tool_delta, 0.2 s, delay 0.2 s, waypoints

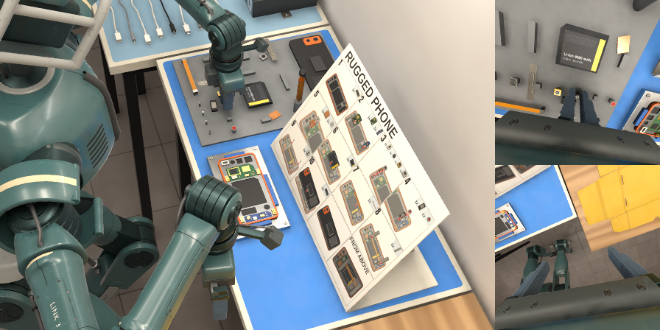R -24 1106 624, 0 100 0, 14 0 -99, 110. L -14 1331 1197, 0 100 0, 30 0 -95, 11. Base. Camera 1360, 2 79 61, 100 -2 0

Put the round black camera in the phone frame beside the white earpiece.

R500500500 L500500500500499501496 B500500500
